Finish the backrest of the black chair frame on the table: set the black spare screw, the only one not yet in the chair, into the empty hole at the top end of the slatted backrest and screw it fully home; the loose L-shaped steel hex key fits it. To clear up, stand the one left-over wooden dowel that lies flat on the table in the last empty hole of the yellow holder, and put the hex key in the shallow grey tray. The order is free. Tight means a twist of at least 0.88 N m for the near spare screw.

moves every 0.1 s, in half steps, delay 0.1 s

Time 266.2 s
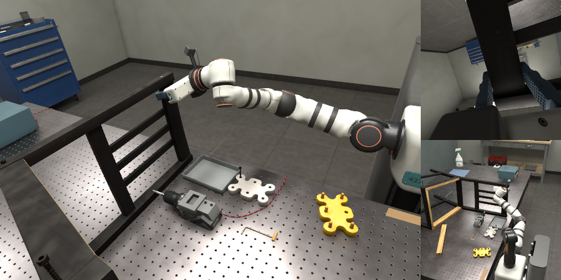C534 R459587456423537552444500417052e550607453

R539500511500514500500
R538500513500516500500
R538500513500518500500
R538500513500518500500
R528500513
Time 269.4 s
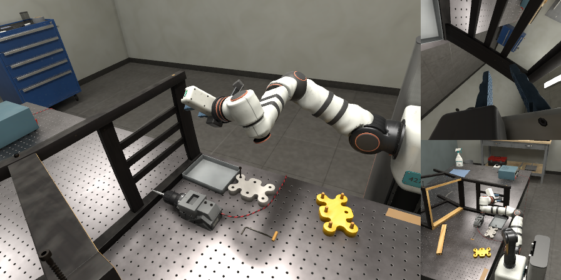C534 R483599429446542573431428491037e554586442

R525536473461546546500
R526534475461546546497
R528534476462546547500
R528534478464546547500
R530532478464546547500
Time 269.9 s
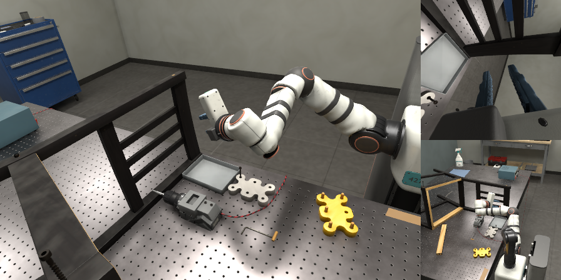C534 R489609422458548577476412542034e556580433

R532530479464546549500
R531530481466546550500
R531532481466546548500
R533532481466546548500
R535532481468548550500
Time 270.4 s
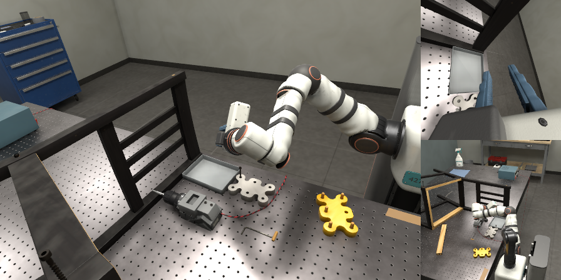C534 R497618417467555577539434564034e557577428

R539532484468548550500
R539532484468546548500
R539532484470544549500
R538530486473542545500
R529522490478532534500
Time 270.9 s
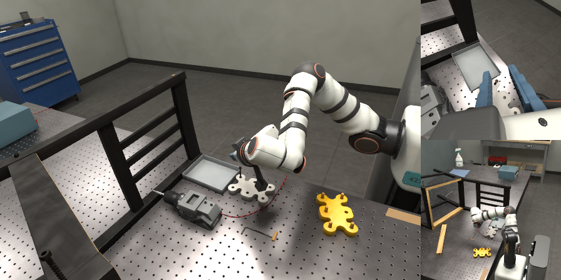C534 R507627412471562573586482548034e560574427

R520514494484522523500
R511508496491512510500
R504502499497504503500
hold
hold
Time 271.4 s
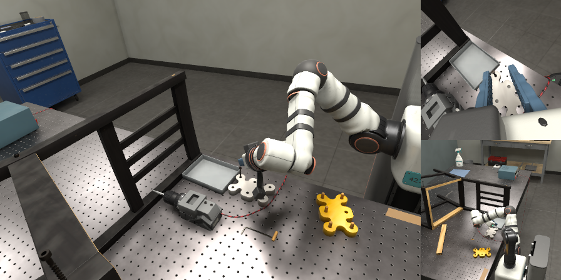C534 R511630411472564572593500536034e560574428

R498514500
R494530499
R492538498
R492540498
R494536499
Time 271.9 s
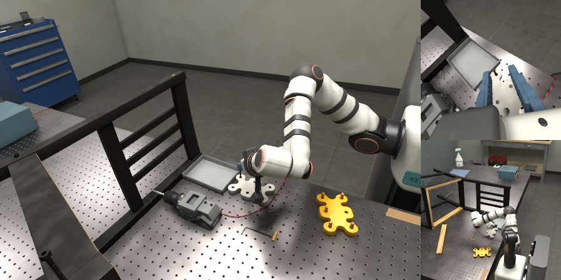C534 R509637411472564572593500536034e556578427

R498526500
R500512500
R500504500
hold
hold
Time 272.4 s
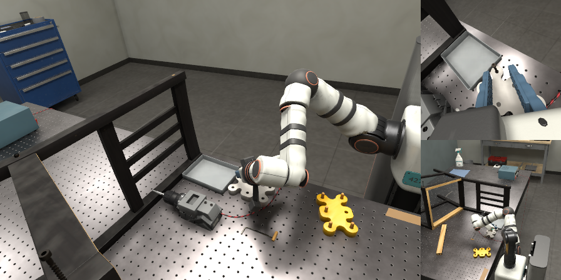C534 R508642411472564572593500536034e555580427

R502498499
hold
R502500500
R502510509
R500518516500500500482
R504516519
R507508514
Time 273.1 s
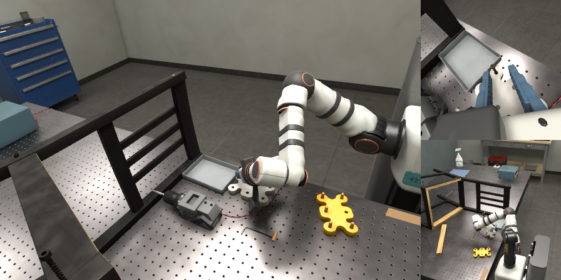C534 R508645414473564571593500536028e552585432

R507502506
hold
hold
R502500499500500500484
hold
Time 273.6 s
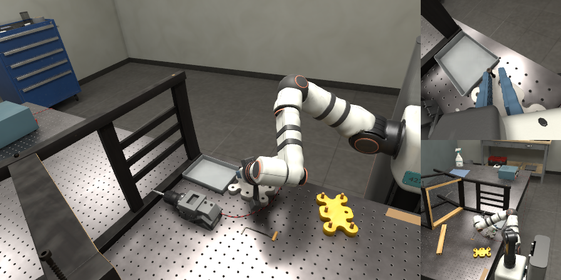C534 R509645415472564572593500536016e551586434

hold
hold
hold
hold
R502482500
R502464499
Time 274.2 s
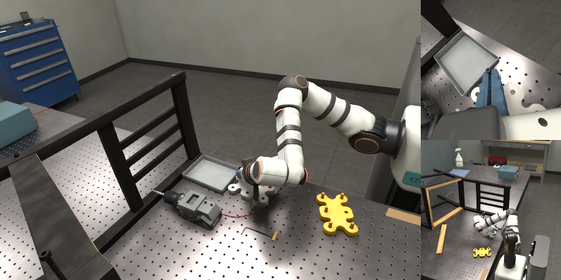C534 R509645415472564572593500536003e552586434

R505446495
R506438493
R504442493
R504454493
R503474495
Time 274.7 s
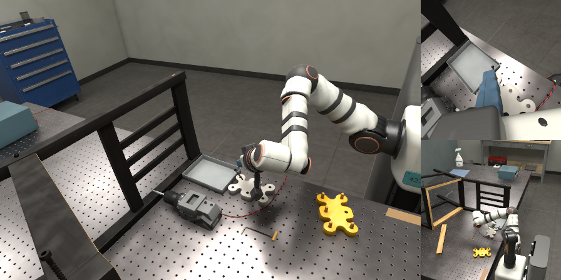C534 R510631414472564571593500536000e558576431

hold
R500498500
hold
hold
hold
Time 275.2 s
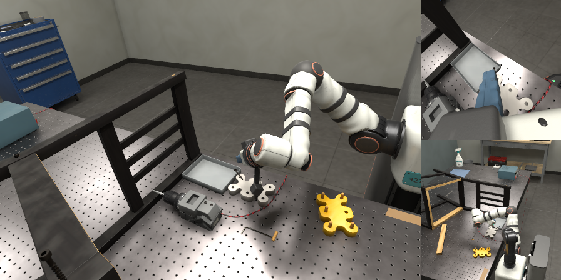C534 R510629413472564571593500536000e559576431

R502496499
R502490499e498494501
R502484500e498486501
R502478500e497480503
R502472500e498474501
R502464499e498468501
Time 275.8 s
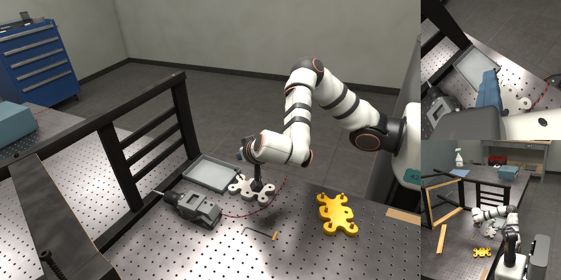C534 R510625413472564571593500536000e559571431

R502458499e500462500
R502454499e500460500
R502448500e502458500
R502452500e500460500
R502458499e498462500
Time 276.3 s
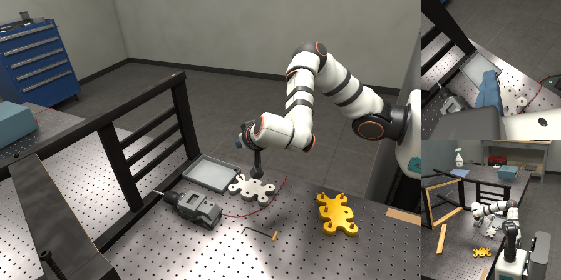C534 R510612413472564571593500536000e560559431

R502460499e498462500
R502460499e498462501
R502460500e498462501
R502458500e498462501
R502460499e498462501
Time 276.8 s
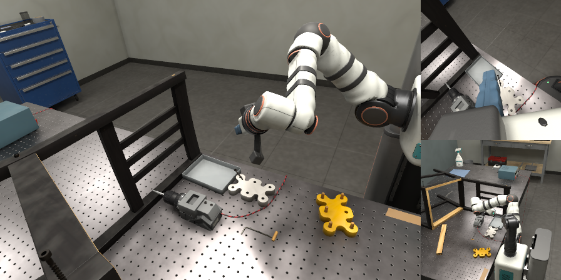C534 R510601413472564571593500536000e560548431

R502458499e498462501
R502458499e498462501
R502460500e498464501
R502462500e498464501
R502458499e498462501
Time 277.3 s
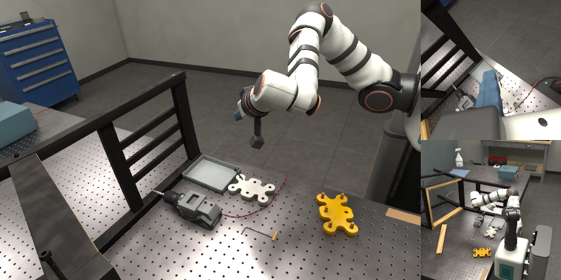C534 R510590413472564571593500536000e560537431

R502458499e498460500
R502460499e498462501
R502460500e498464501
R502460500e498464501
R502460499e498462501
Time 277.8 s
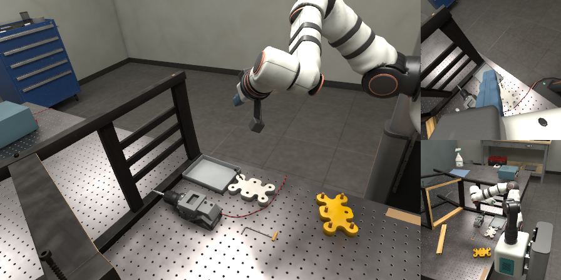C534 R510580413472564571593500536000e560528431

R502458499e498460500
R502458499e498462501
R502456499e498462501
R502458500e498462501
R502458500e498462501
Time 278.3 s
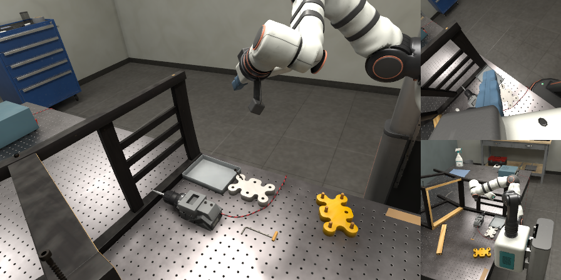C534 R510569413472564571593500536000e560517431

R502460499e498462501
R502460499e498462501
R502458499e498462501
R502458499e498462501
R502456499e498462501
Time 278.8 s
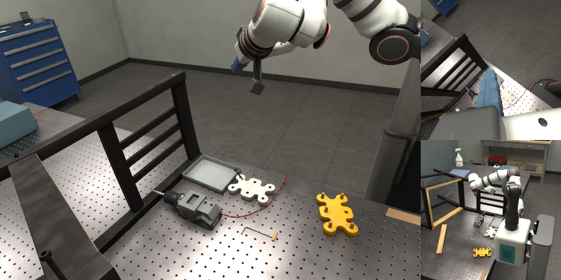C534 R509557413472564571593500536000e560503431

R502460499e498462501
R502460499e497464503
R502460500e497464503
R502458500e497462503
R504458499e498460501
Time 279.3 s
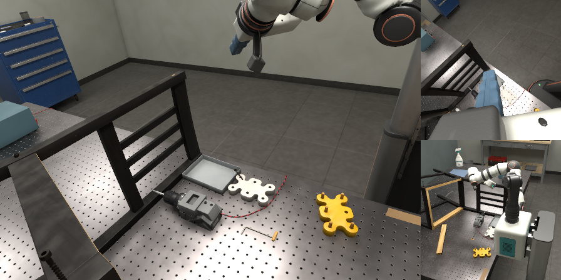C534 R509546413472564571593500536000e560492431

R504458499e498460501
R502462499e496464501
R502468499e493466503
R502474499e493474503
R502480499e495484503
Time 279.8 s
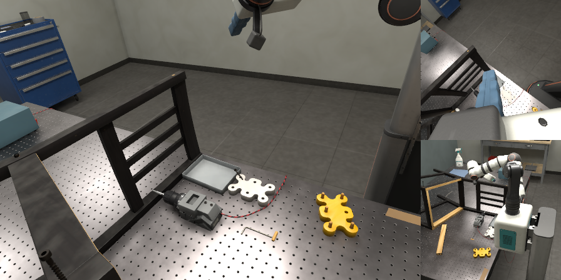C534 R510536413472564571593500536000e559483431

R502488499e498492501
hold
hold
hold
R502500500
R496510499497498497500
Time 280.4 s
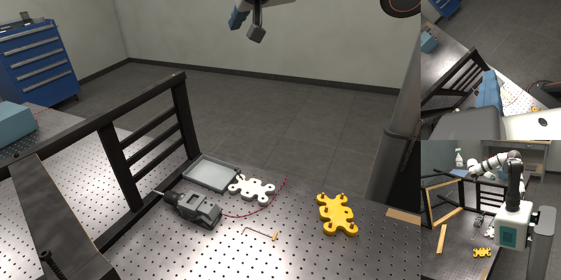C534 R509534413472564571593500536000e559481431

R487528495489498493500
R477552493482496490500
R471572493478494487500
R467590492473494485500
R465608492467494484500
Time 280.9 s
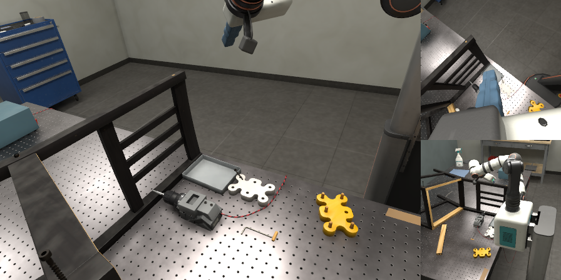C534 R503547412477576560592497540000e552491436

R467624492465494484500
R470636495463496483500
R478644499462498485500
R489650504464498488500
R500652508468500488500
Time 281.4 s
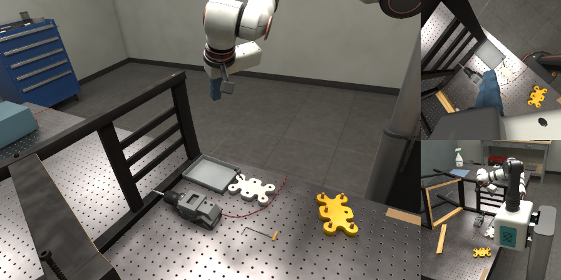C534 R495584412489595531590497543000e545519446

R511648513469502491500e512606527
R521638517475504492500e524606528
R531628517479504493500e530596523
R535614518482504496500e533580518
R535592516486504497500e532564514
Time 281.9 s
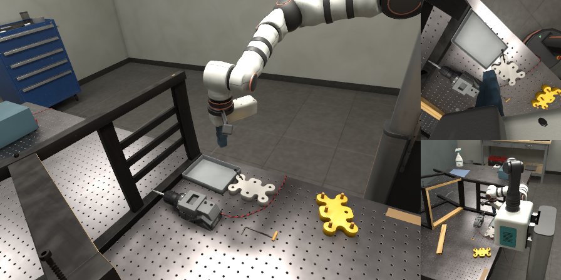C534 R499622416498600507591499542000e552545453

R532570514490504498500e526548510
R524548510494502499500
R514524503
R506506499
hold
